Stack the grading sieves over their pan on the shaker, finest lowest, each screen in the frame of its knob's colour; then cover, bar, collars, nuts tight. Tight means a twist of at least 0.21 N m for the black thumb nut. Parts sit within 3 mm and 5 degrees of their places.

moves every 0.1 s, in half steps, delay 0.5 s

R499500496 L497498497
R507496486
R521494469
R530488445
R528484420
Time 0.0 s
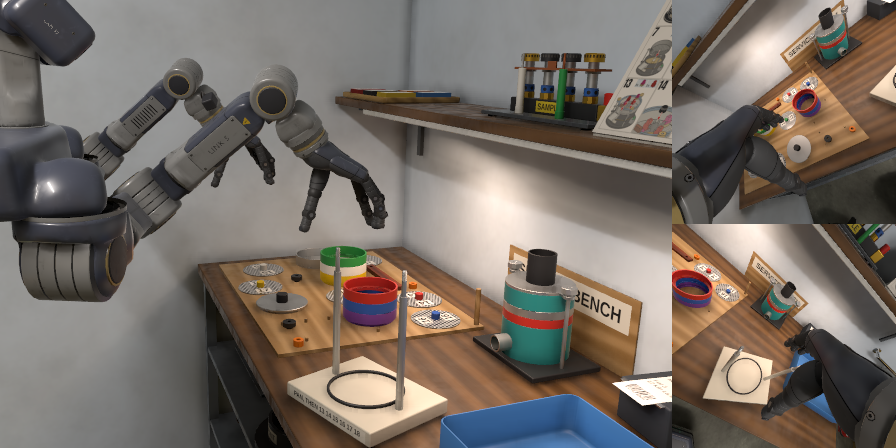C514 R501563518500600500592500539096t515488623i521606624m504606625r487607622l472604602e421558524 L452562602500600500408500461096t515512623i521394624m504394625r487393622l472396602e369554620

R509482407
R485480406 L499498496
R471482423e532486492
R468488449e525502495
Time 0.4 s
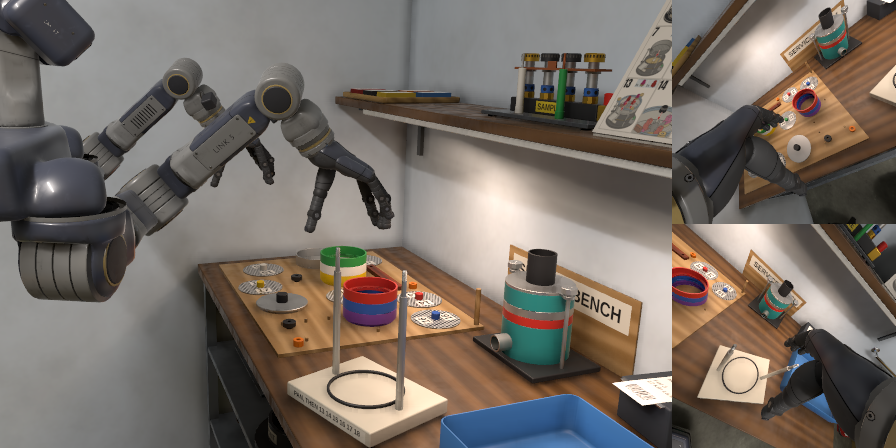C514 R506562512500600500592500539096t515488623i521606624m504606625r487607622l472604602e427555524 L452562602500600500408500461096t515512623i521394624m504394625r487393622l472396602e369554620

R477494472
R490498488
hold
hold
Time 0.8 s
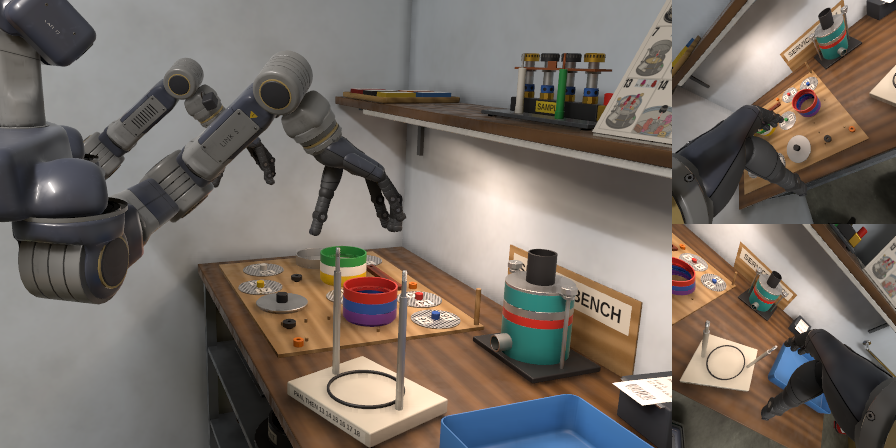C514 R505559495500600500592500539096t515488623i521606624m504606625r487607622l472604602e435550522 L452562602500600500408500461096t515512623i521394624m504394625r487393622l472396602e369554620

hold
hold
R497500497
R496500495
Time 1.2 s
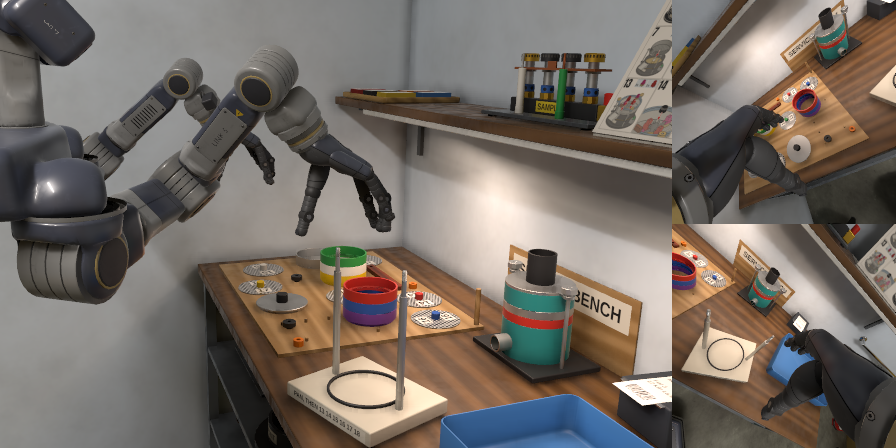C514 R501557490500600500592500539096t515488623i521606624m504606625r487607622l472604602e438550521 L452562602500600500408500461096t515512623i521394624m504394625r487393622l472396602e369554620

R498498494
hold
hold
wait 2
R502496496500500497500
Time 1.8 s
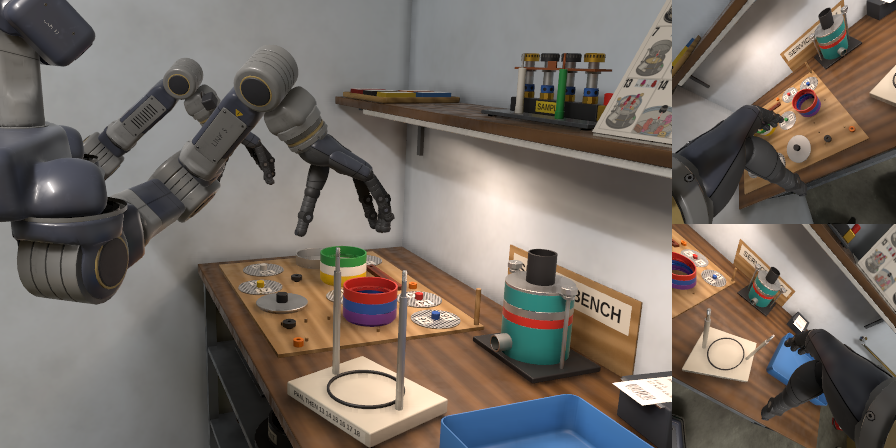C514 R501558489500600500592500539096t515488623i521606624m504606625r487607622l472604602e438550521 L452562602500600500408500461096t515512623i521394624m504394625r487393622l472396602e369554620

R506488495502502493500e510504497
R513480494505504491500e517506496
R518472493505506488500e522508495
R524464491506508482500e526512494
R526456491506506479500e532512492
R528450490507506476500e540516488
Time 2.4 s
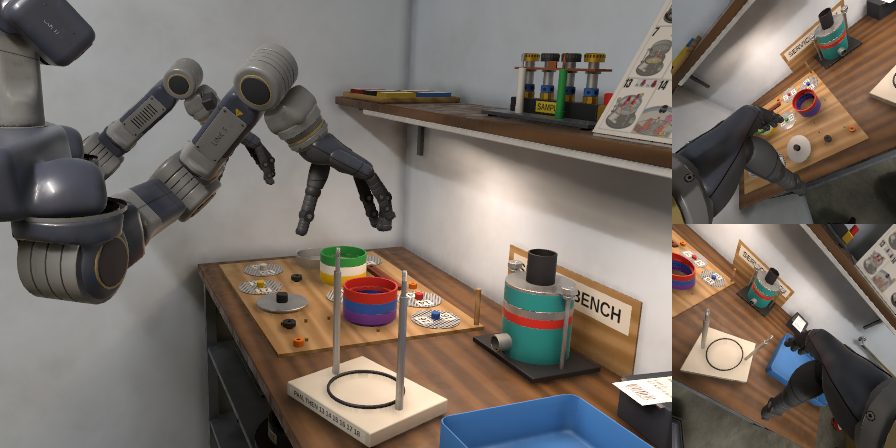C514 R502556489502600500592498539096t515488623i521606624m504606625r487607622l472604602e439550521 L452562602500600500408500461096t515512623i521394624m504394625r487393622l472396602e369554620

R528442490507508474500e546518483
R528436493507506471500e550520479
R526432494506504469500e551518477
R524430498505502468500e557520469
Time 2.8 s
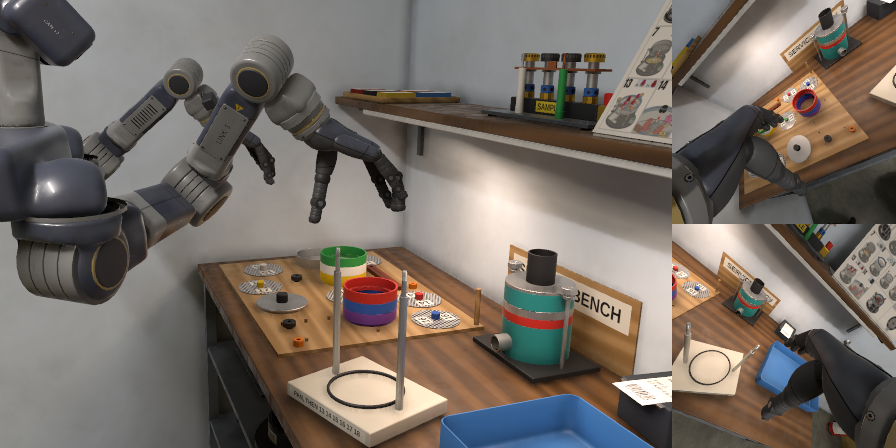C514 R507550488513599504593487534096t515488623i521606624m504606625r487607622l472604602e443551520 L452562602500600500408500461096t515512623i521394624m504394625r487393622l472396602e369554620

R521430503502500467500e562524462
R516432507499498467500e561522458
R513438515496496470500e560528453
R510448525494492474500e562526444
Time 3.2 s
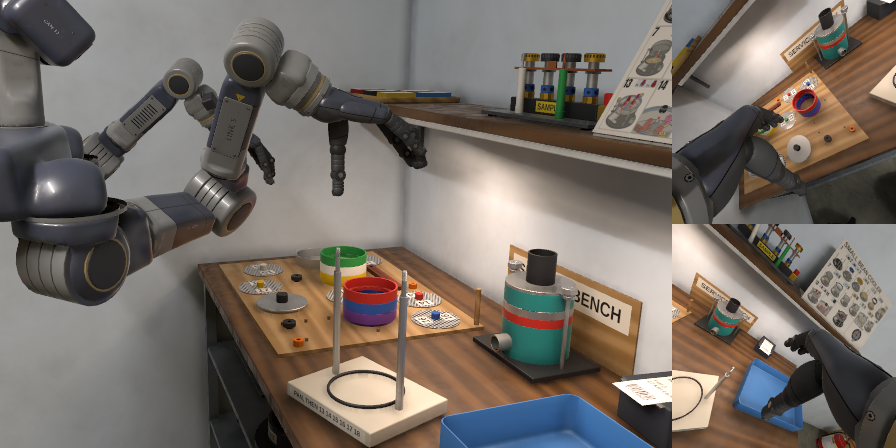C514 R515534487536593508589463528096t515488623i521606624m504606625r487607622l472604602e456555515 L452562602500600500408500461096t515512623i521394624m504394625r487393622l472396602e369554620

R508464532489488478500e562530436
R508480538488486482500e558526429
R510500541485486489500e556528420
R514516535483486496500e553522413
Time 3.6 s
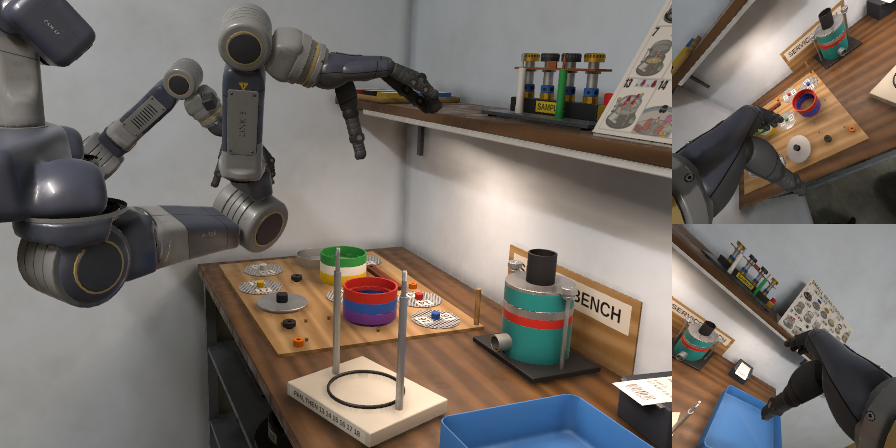C514 R520520489555583507579445529096t515488623i521606624m504606625r487607622l472604602e466559509 L452562602500600500408500461096t515512623i521394624m504394625r487393622l472396602e369554620

R510514512491488495500e549516402
R504498483499494493500e546504392
R504492463502496493500e538494386
R509498451496496495500e527490387
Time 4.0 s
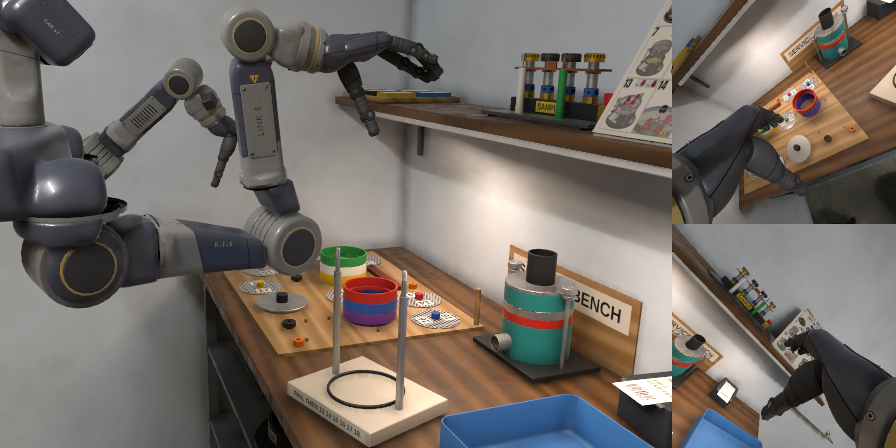C514 R522513498567574505566437541096t515488623i521606624m504606625r487607622l472604602e480564495 L452562602500600500408500461096t515512623i521394624m504394625r487393622l472396602e369554620

R514508442489498499500e517490385
R518514436486500501500e507490383
R518522434484500506500e497494383
R514528432485500510500e486488382
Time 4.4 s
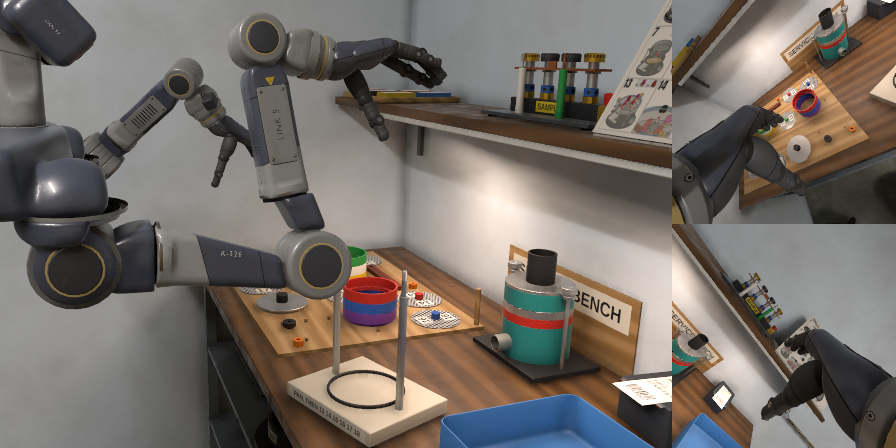C514 R525515498570571505560437549096t515488623i521606624m504606625r487607622l472604602e493566467 L452562602500600500408500461096t515512623i521394624m504394625r487393622l472396602e369554620

R508534428486502511500e476488385
R503538425487502516500e468492392
R497540424490502519500e459490397
R493544425491504520500e449488397
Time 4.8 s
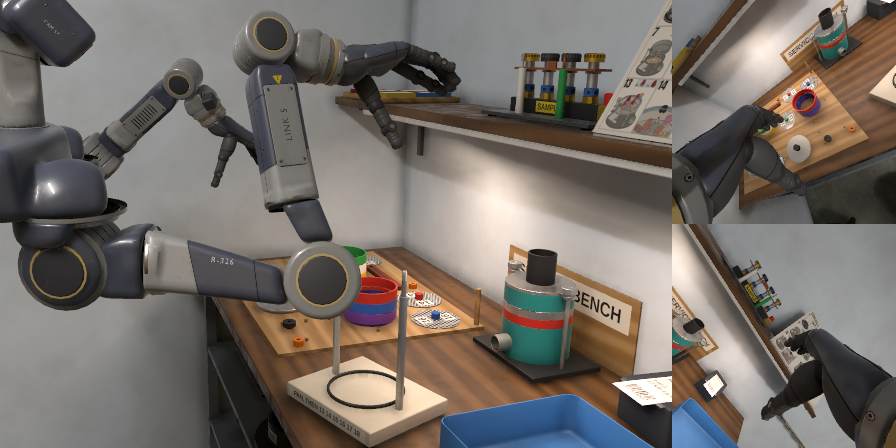C514 R529518486570572498561442555096t515488623i521606624m504606625r487607622l472604602e495564448 L452562602500600500408500461096t515512623i521394624m504394625r487393622l472396602e369554620

R489546426494504521500e441488403
R483546426496504524500e439488416
R477544428499506524500e435488424
R473542432502508524500e430490431 Le500498500
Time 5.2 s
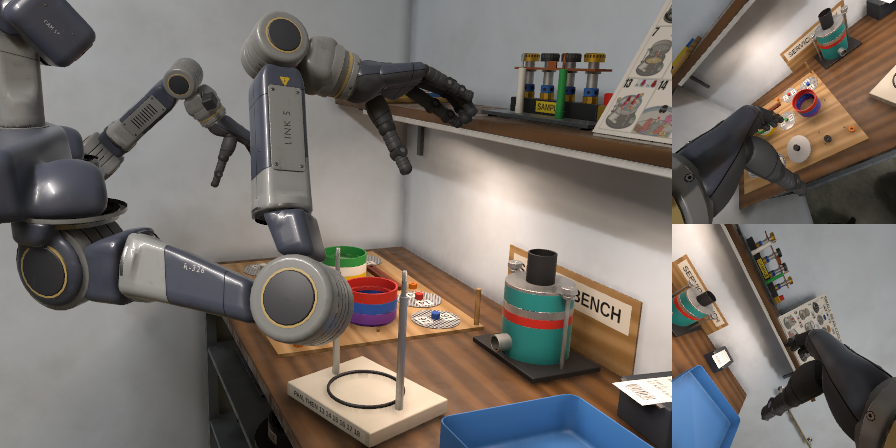C514 R530527468560579488568457560096t515488623i521606624m504606625r487607622l472604602e488561416 L452562602500600500408500461096t515512623i521394624m504394625r487393622l472396602e369554620

R468542436505508525500e430490441
R465538438505508525500e427488446
R463534445506508523500e428486453
R461532449509508521500e429492460
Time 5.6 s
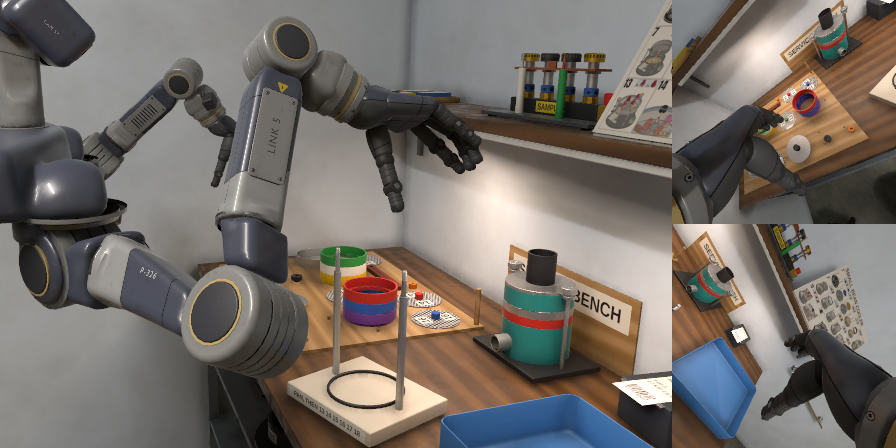C514 R527538452545587483576472558096t515488623i521606624m504606625r487607622l472604602e474559396 L452562602500600500408500461096t515512623i521394624m504394625r487393622l472396602e369554620

R462528454511508520500e435496468
R461526459511508520500e441494476
R464522465510510518500e445490480
R466518471510508515500e444492482
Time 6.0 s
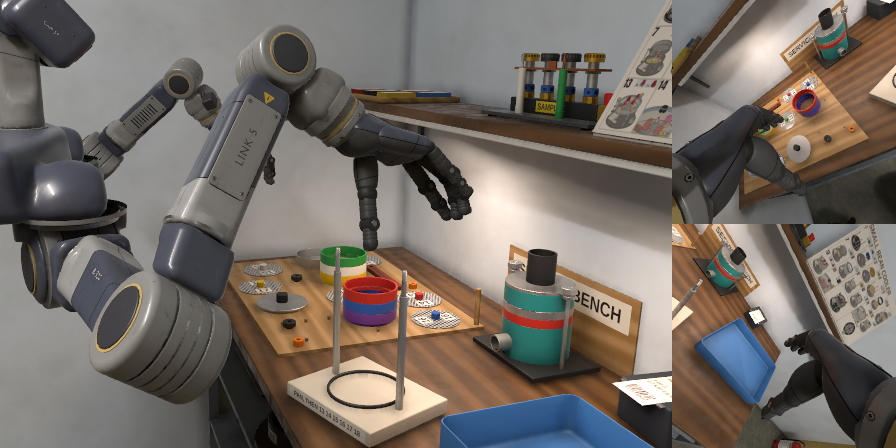C514 R520546440530594483583483553096t515488623i521606624m504606625r487607622l472604602e462557386 L452562602500600500408500461096t515512623i521394624m504394625r487393622l472396602e369554620

R468514474510508512500e451490488
R471512477509506511500e456494490
R475510482508506509500e464492494
R480506485506506508500e473494496
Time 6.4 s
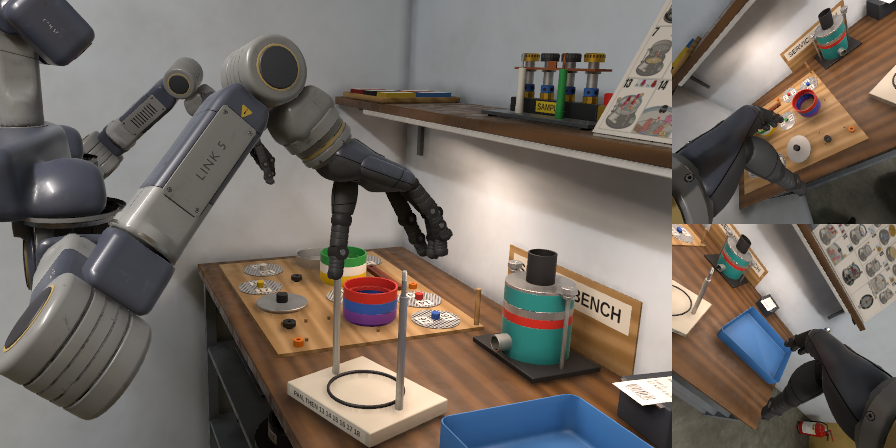C514 R510553430512599491589493546096t515488623i521606624m504606625r487607622l472604602e444556378 L452562602500600500408500461096t515512623i521394624m504394625r487393622l472396602e369554620

R484506490505504506500e479498497
R488504495504502505500e489498499
R492500496e492496499
Re497498500
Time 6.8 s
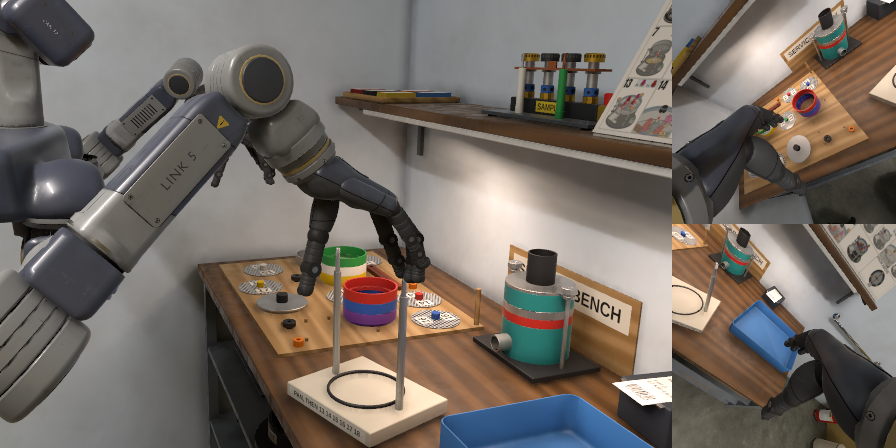C514 R505556425504600496591498542096t515488623i521606624m504606625r487607622l472604602e435555375 L452562602500600500408500461096t515512623i521394624m504394625r487393622l472396602e369554620

hold
R497500500
hold
hold
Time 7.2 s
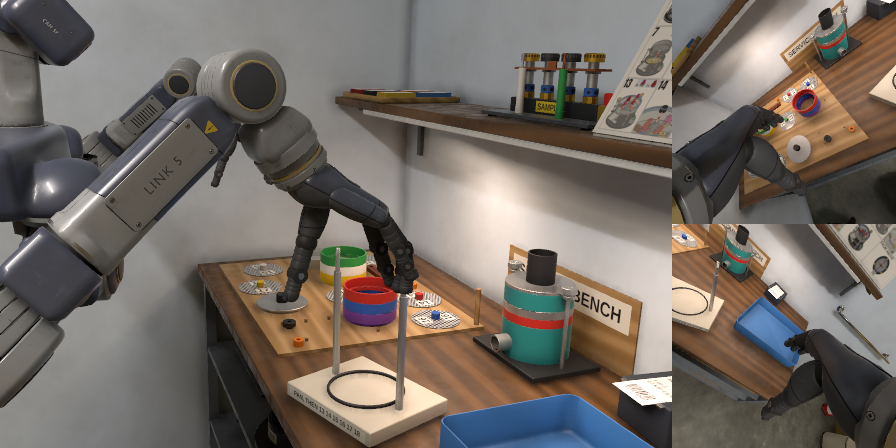C514 R502558424500600500592500539096t515488623i521606624m504606625r487607622l472604602e430554375 L452562602500600500408500461096t515512623i521394624m504394625r487393622l472396602e369554620

hold
hold
R497498503
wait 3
B501502499
B504511496
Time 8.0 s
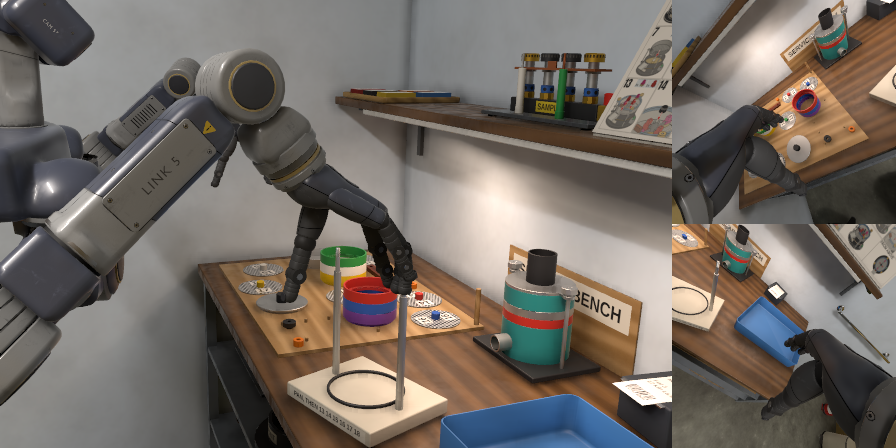C514 R501558424500600500592500539096t515488623i521606624m504606625r487607622l472604602e430554375 L452562602500600500408500461096t515512623i521394624m504394625r487393622l472396602e369554620

B509523491
B514535485
B518544482
B521552479
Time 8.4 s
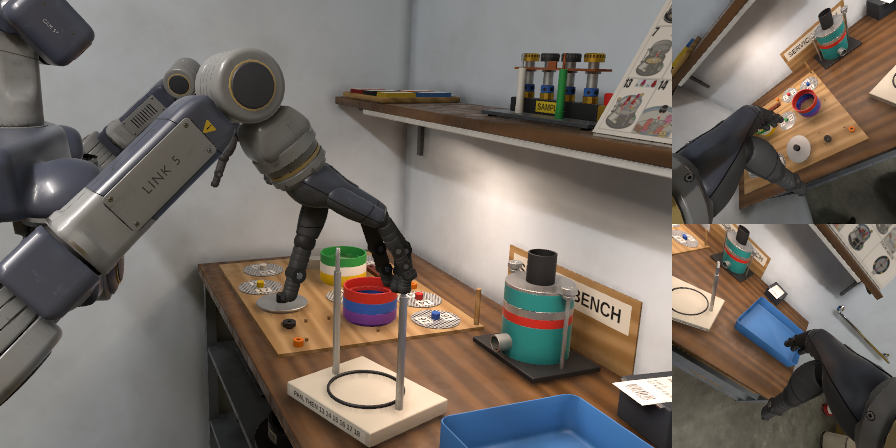C514 R501558424500600500592500539096t515488623i521606624m504606625r487607622l472604602e430554375 L452562602500600500408500461096t515512623i521394624m504394625r487393622l472396602e369554620

B523556477
B524556477
B522553478
B520548480
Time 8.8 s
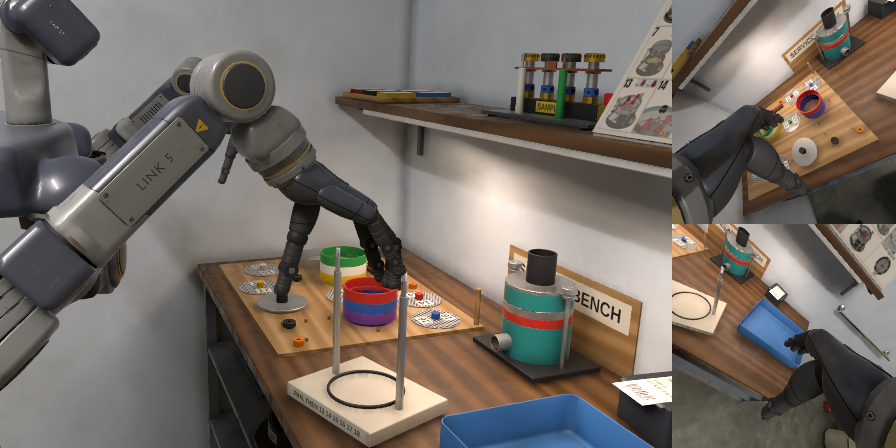C514 R499558431500600500593500536096t515488623i521606624m504606625r487607622l472604602e427553383 L455561611500600500407500464096t515512623i521394624m504394625r487393622l472396602e372554630

B517540483
B512530488
R498502491 B507519492
hold
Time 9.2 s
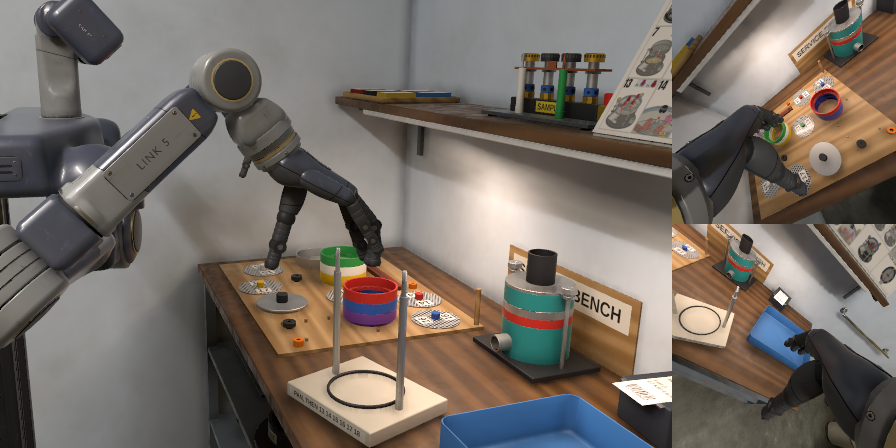C514 R495557451500600500596500529096t515488623i521606624m504606625r487607622l472604602e419554406 L464562633500600500404500471096t515512623i521394624m504394625r487393622l472396602e382554656

hold
hold
hold
R499498506500500500500
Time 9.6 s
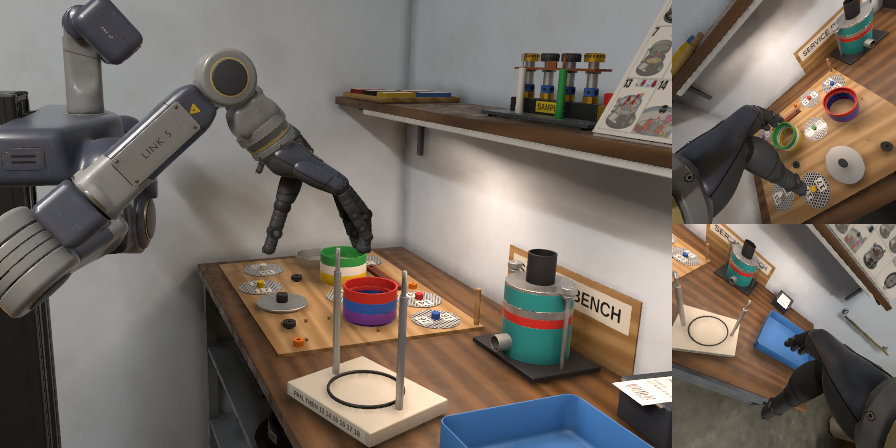C514 R493557465500600499597500525096t515488623i521606624m504606625r487607622l472604602e414554426 L471562648500600499403500475096t515512623i521394624m504394625r487393622l472396602e391554678

hold
R498498504
hold
hold
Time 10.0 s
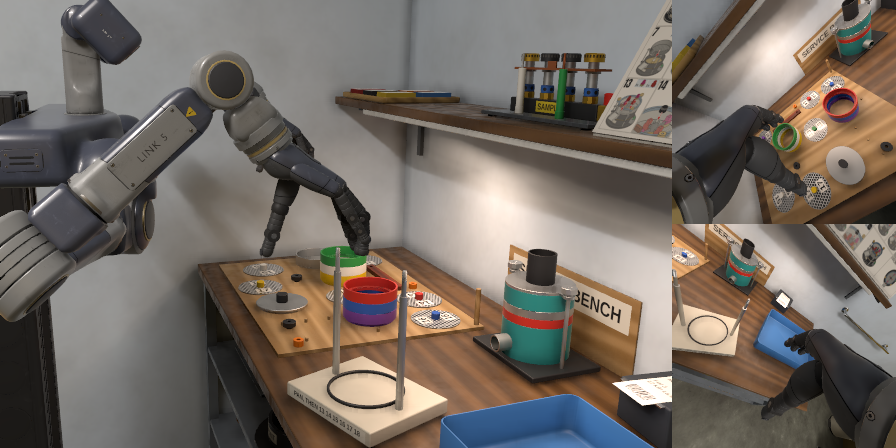C514 R492558462500600500597500524096t515488623i521606624m504606625r487607622l472604602e414554426 L471561646500600500403500476096t515512623i521394624m504394625r487393622l472396602e391554677

hold
hold
Lt500504499i500495498m500498499
Lt498512494i500491495m500491495r500495497l500498499
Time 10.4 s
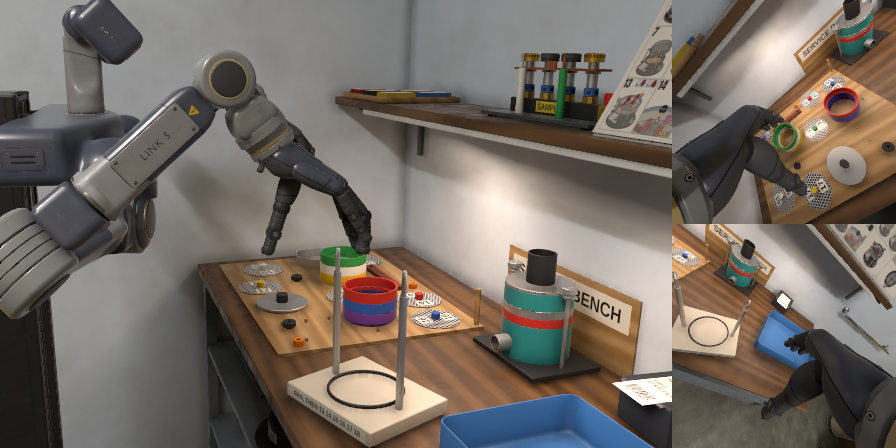C514 R493558464500600500597500524096t515488623i521606624m504606625r487607622l472604602e414554426 L471562647500600500403500475096t515512623i521394624m504394625r487393622l472396602e391554677

Lt501519489i500481487m500483489r500487492l499491494
Lt501518486i500481485m500482487r500484489l499487490
Lt502513489i500486488m500489491r500483488l498483484
Lt500506494i500493493m500492493
Lt499502497r500493494
